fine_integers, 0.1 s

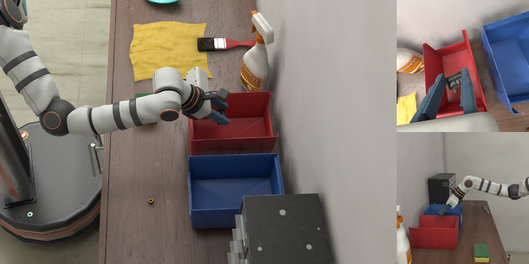R 562 -407 968, 67 -12 -73, -18 -98 0, 38. Camera 271 -1139 2091, 16 53 -83, 97 -25 3
56156,-40663,96752,28553,-2582,11193,3843

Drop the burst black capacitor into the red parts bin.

56521,-40352,96765,28439,-2610,11465,2881
